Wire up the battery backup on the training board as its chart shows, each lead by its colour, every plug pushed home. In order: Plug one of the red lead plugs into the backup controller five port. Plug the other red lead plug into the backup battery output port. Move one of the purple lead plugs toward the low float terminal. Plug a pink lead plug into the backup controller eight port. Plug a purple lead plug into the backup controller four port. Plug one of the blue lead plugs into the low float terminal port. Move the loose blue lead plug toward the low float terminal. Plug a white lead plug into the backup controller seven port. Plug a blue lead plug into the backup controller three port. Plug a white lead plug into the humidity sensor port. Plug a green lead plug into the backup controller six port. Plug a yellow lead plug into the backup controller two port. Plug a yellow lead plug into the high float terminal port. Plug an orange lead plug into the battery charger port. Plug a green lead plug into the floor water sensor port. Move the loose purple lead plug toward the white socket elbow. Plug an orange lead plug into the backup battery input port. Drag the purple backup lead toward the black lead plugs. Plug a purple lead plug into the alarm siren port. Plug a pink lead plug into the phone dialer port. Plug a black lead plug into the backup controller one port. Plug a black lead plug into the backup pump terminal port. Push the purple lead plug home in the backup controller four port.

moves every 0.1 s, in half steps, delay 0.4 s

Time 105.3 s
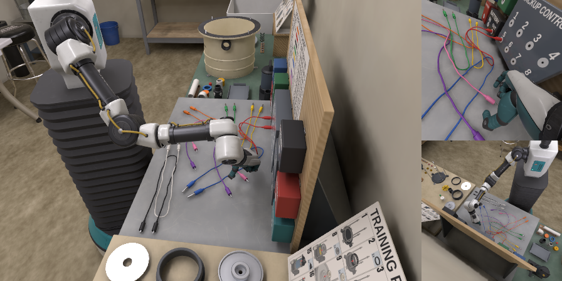C540 R520686431490599511576501565039t515509613i515583614m507544574r490540566l478539560e430633427

R509472502503552503500
R509476502504552501500
R507480504506554502500
R507482504506556500500
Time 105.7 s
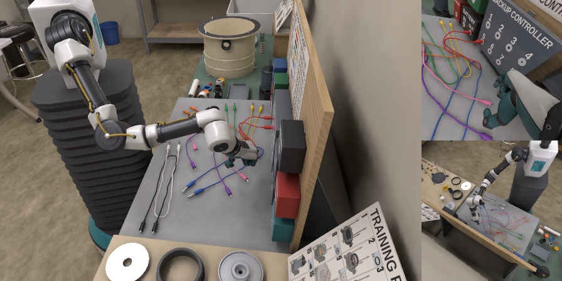C540 R520678432492598517593501537037t515511613i515583614m507544574r490540566l478539560e422634421

R506484505506560500500
R505486504506562500500
R502486504507566498500
R500488506508568497500
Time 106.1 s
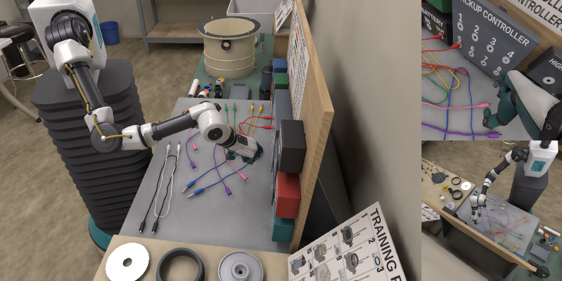C540 R522673432498598522600502501037t515511613i515583614m507544574r490540566l478539560e419636422

R498490506507568495500
R496490507505568494500
R493490508505568494500
R491494508505568491500
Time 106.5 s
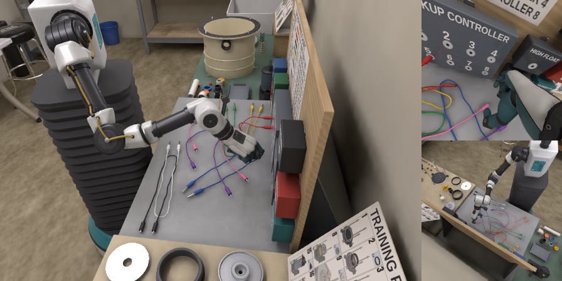C540 R524670433509596525591502458037t515511613i515583614m507544574r490540566l478539560e418642429

R488496508504570490500
R485498511502570491500
R484498512502568491500
R482500514501568490500
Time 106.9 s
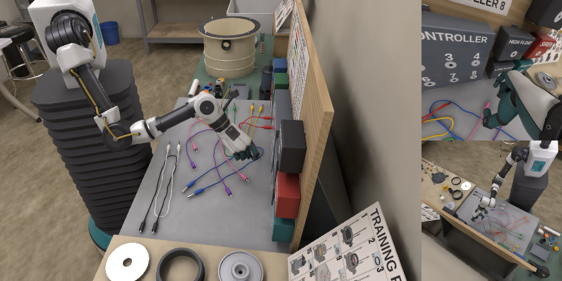C540 R524669434525595521561502421037t515511613i515583614m507544574r490540566l478539560e419648442

R481506513499570489500
R479510511496568489500
R479518511495568488500
R479528511494566489500
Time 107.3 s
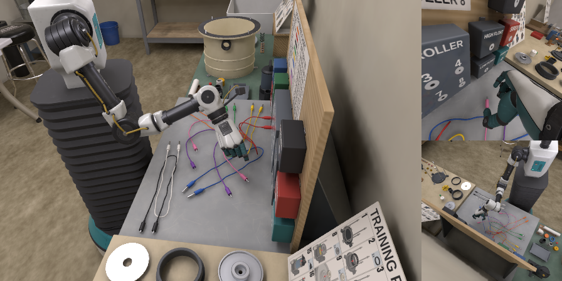C540 R522668435539592508517502402037t515511613i515583614m507544574r490540566l478539560e422651456

R484544510494560489500
R488558505494550492500
R492562501497532495500
R497554497498514499500
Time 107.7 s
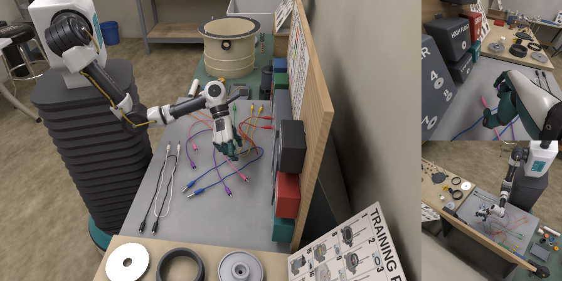C540 R518671436545588483464501407037t515511613i515583614m507544574r490540566l478539560e428650470

R498532499
R499512502
hold
hold
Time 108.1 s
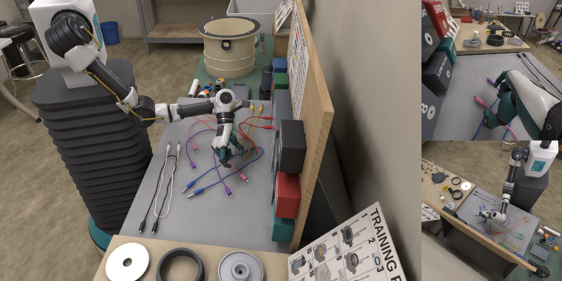C540 R516682436542585467438500421037t515511613i515583614m507544574r490540566l478539560e432648474

hold
hold
R497496500
R496494499
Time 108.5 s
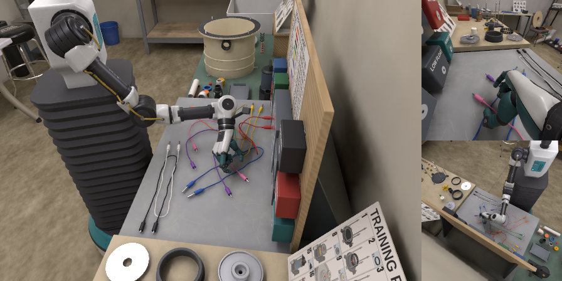C540 R516687436541585466437500422037t515511613i515583614m507544574r490540566l478539560e433647474

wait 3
R505500497498502499500t501507494i501492494
R512502492t502512494i502488494
R515506489498504499500i502489495
R515510489500504500500t501507499i501494499
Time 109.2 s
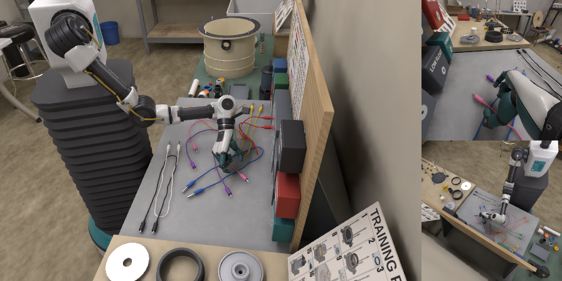C540 R516686436541585467437500422037t515511613i515583614m507544574r490540566l478539560e432647474

R515514492501504498500t500503498i501496498m500500499r500500499l501501499
R515514492501504498500t500499499i500497500m500500501r500501500l501500500
R514518491500504500500t500499500
R514520491500504500500t500501500i500499500m500500501r500500501
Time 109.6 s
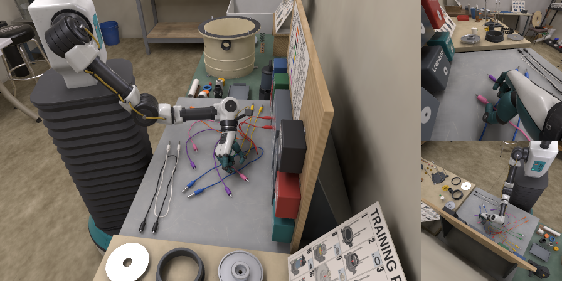C540 R518688434541584465436500423020t517522607i517571608m507544574r490540566l478539560e435646473

R507524495t501509498i502492497m500500498r500500498l500501498
R500522500t501503500i500500501m499500500r500499500l500501500
R497520503t500504499i500496499m500500499r500500499l500500499
R497516503t500498501i499504501m500500501r500500501l500499501
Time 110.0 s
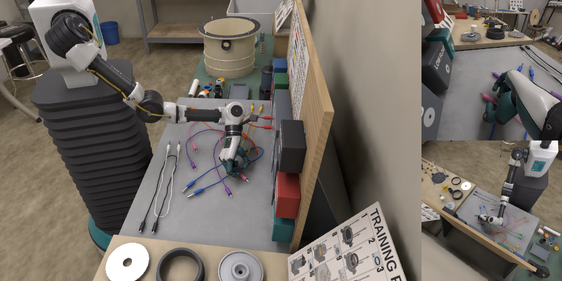C540 R522692431540584464433500425017t517523606i517567607m507544575r490541566l479539560e440642473

R499508502t500498501
Rr500500501l500500501
Rr500500501
R497504500i500501501
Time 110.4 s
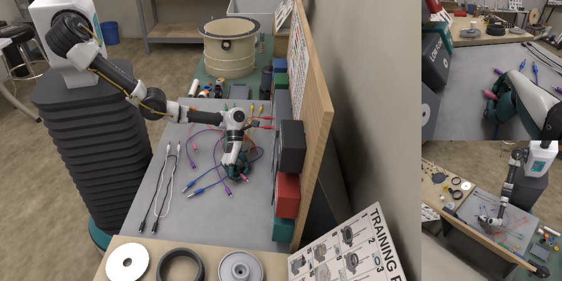C540 R522697431540584464433500426010t517529605i518564607m506544574r490540565l479539559e443640474

Rt500505500i500496501
hold
Ri500495500
Ri501495500
Rt500501500i501495500
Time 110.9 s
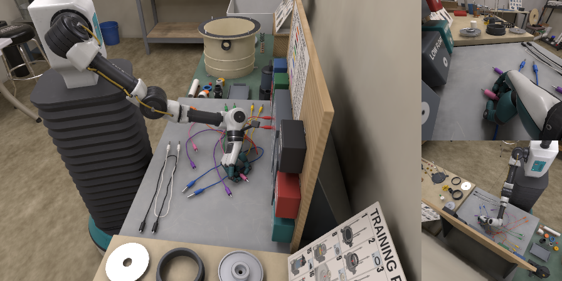C540 R522697431539585464433500426014t517527606i517567607m506544574r490540566l478539560e444639474

Rt500502500i501495500
Rt500503500
Rt500503498i500495497l500500499
Rt501512494i502488493m500500497r500501498l501500498
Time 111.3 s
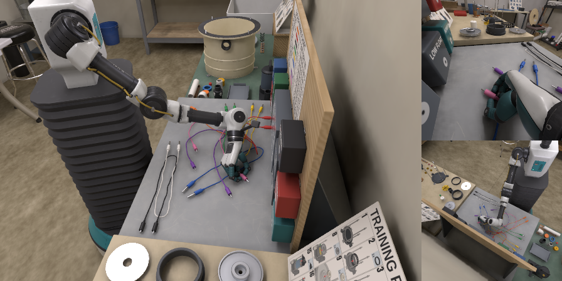C540 R522697431539585464433500426006t517531606i518562608m506544574r490540566l478539560e444639474

Rt502519489i504482488r500500497l501500497
Rt503520489i504481488m500500497r500500497
Rm500500497r500500497l501500497
Ri504481487m500500497r500500497
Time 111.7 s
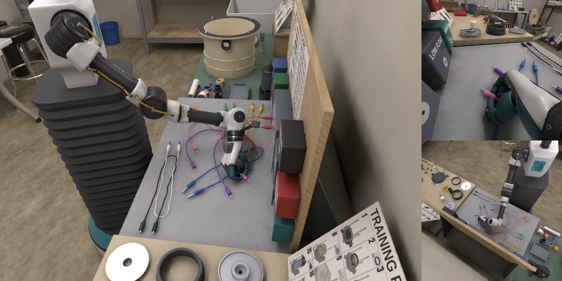C540 R522697431539585464433500426003t517533607i518559608m506544574r490540566l478539560e444639474

Rt503520489i504480487m500500497l501500498
Rm500500497r500500497l500500498
hold
Rt504520488i504480486m500500497r500501497l500500498
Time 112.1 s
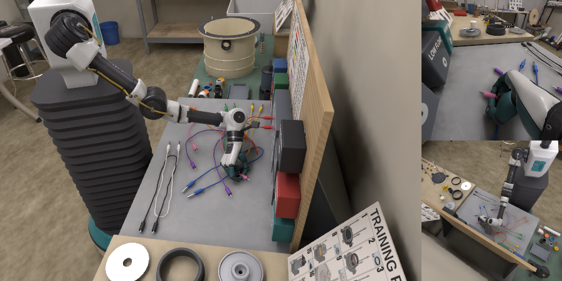C540 R522698431539585464433500426001t517535605i519557608m506544570r490540563l479539557e444639474

hold
R497494503m500500497r500501497l500501498
R493472502
R490446502500496500500t503519489m500501498r500501498
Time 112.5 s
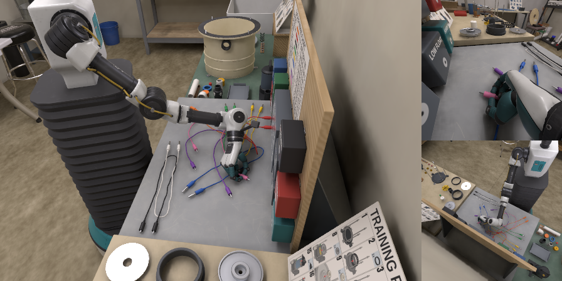C540 R522697431540584464433500426001t516535606i519557608m507544566r490540560l479539554e444639474

R490424505500488500500t503515492i503484490l500501499
R501416508499480502500t503513493i503485491m500501499r500501499
R525418511499466502500t503515492i503484490r500501499l500501499
R542432513499454502500
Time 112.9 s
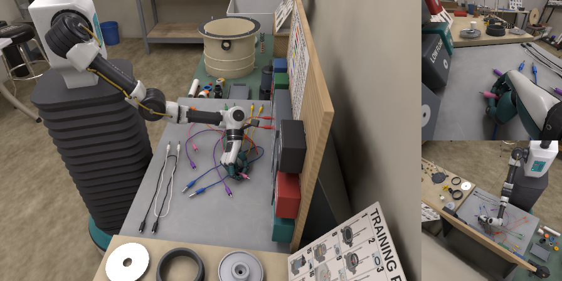C540 R522695431540585464433500426001t516535606i519557608m507544563r490541557l478540552e442640473

R536452513497446500500l500501500
R526476512498448499500
R526506512500454497500t503517490i503482488
R532526512501466496500t503517491i503483489
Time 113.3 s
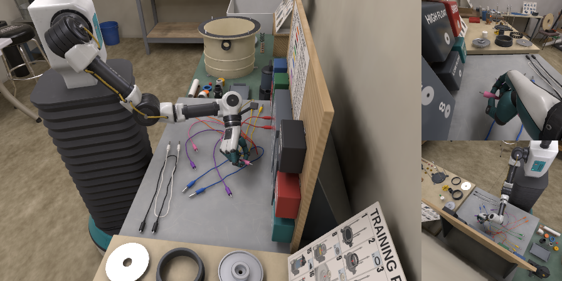C540 R525679433545585473448500414001t516535606i518557608m507545562r490542556l478541551e437644472

R532530506500482497500t502512494i502486492r499501500
R528518501t503514492i503484490
R514506499t503517491i502483489
Rt503514493i502486491
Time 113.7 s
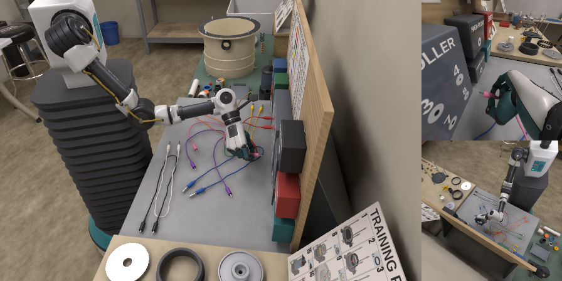C540 R532677436552585489480499402001t516535606i519557609m507545562r490543556l478542551e433647469

Rt502511495i502488493
Rt503510495i502489494
hold
hold
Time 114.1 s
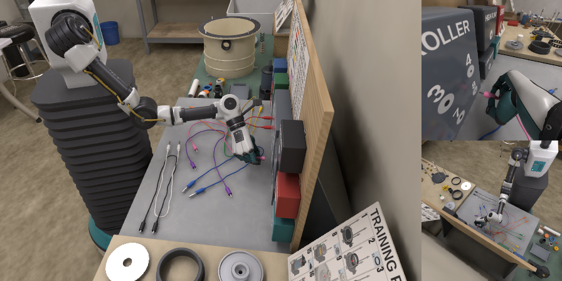C540 R537681436553584491485499401001t516535606i519557609m507545562r489543556l478542551e435646469

hold
hold
hold
hold
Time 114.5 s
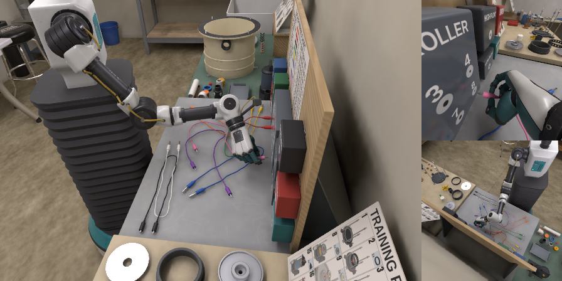C540 R536681436553584491485499401001t516534606i522557609m507545562r489543556l478542551e434646469

R500498503498510499500
R503500503498518499500
R505500504497524497500
R505500504497522497500
R500500503497516497500
hold
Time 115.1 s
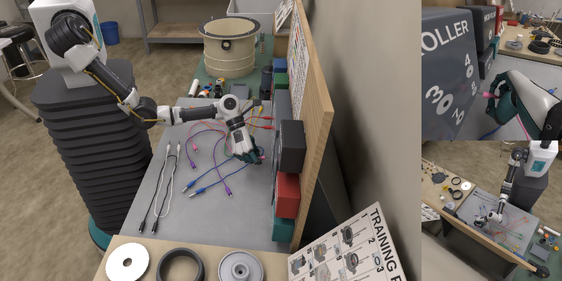C540 R537681436553584490482499402001t516534606i522557609m507545562r489543556l478542551e435646469

R497496500
hold
hold
R500494503
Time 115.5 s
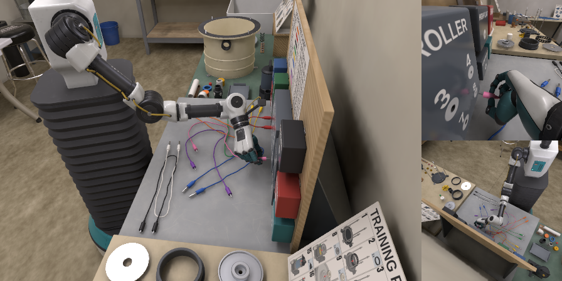C540 R538682436553583481468498405001t516534606i522557609m507545562r489543556l478542551e440642473

R503494503t504510495m500500501
R504494501
R504496501
R503496500
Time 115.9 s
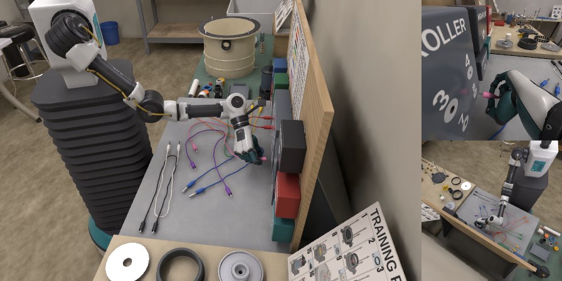C540 R538682436553583480468498405001t516534606i522557609m507545562r489543556l478542551e441642473

R503496500
R504496498
R506496500
Rt504512494i499488493
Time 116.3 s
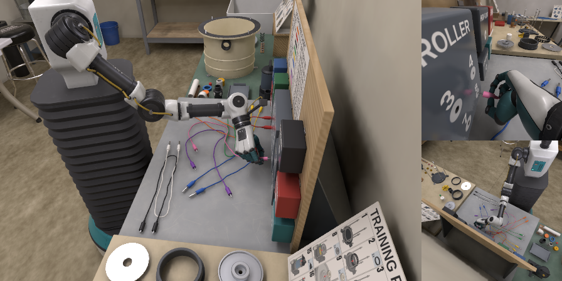C540 R539681436553583480468498405002t517534606i522557609m506545563r489543556l478542551e442641473

Rt504514493i499486491
R497496500t505517491i500484489
hold
R497496500
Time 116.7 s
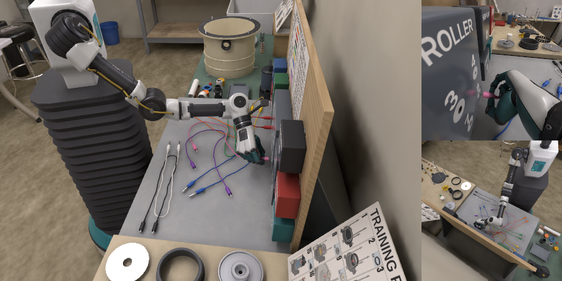C540 R540682436552583480468498405002t517534606i522557609m506545563r489543556l478542551e443640473

Rt505517490i502485490
hold
hold
R500488497500492500500t505519489i502483489
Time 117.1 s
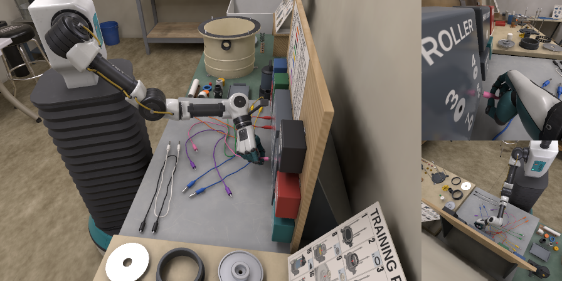C540 R540682436553583480468498405001t517534606i519556608m506545563r489543556l478542551e443640473

R501484498500486500500t505521487i503481487
R504484498t505522486
R508490497500496500500
R514492496
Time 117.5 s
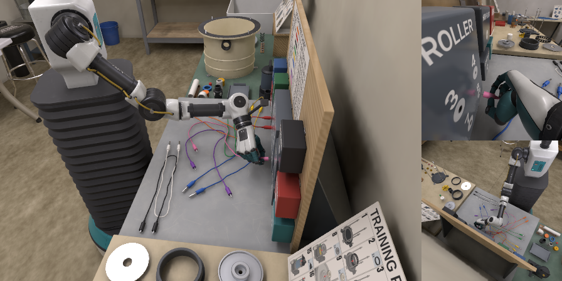C540 R540682436553583481468498405001t517534606i520556609m506545563r489543556l478542551e443640473

R515492498
R515494498
R518492497
R522492496
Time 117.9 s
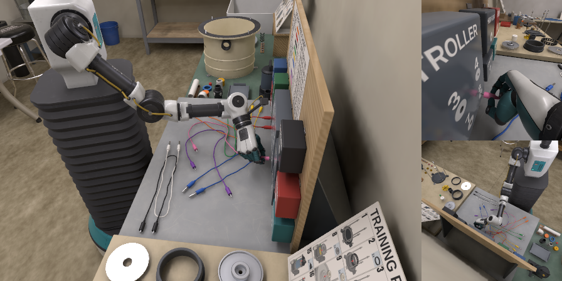C540 R541680436553583484475498403001t516534606i518557609m507545563r489543556l478542551e442641472

R525492496
hold
Rt505520488i505480485
hold
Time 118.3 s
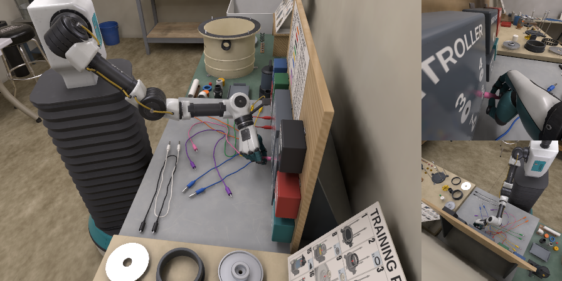C540 R543680436553583484474498403001t515535606i518557609m507545563r489543556l478542551e444639472

hold
R504494498t503511495i502489494
R496494499500500500500t501500500i500499500
R493494499t501498500i500502500
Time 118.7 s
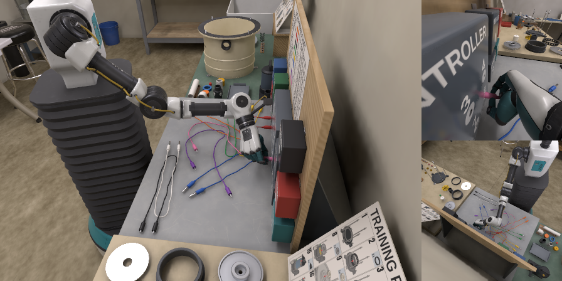C540 R544680435553583484474498403001t514535606i518557609m507545563r489543556l478542551e445638472

R493494499t500496500i499504500
R492492501t500490500i498512499m500499503r500499502l500499501
R485488502t499478503i497523501m500499507r500498505l501497503
R472474505502502501500t499480508i497520505m500498507r500499504l501498506
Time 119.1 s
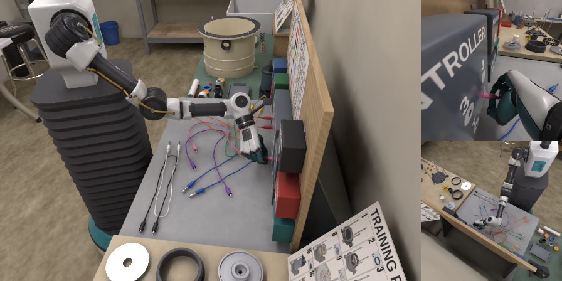C540 R543680435553583484474498403003t514534606i518558609m507545563r489543556l478542551e444639472

R457458507502504501500t500488505m500500506r501497504l501498505
R434442503500512500500t502497502m500500504r501498504l500500502
R410438496500522500500m500500503l500500502
R394458479502536501500t500501500m500500502r500500502
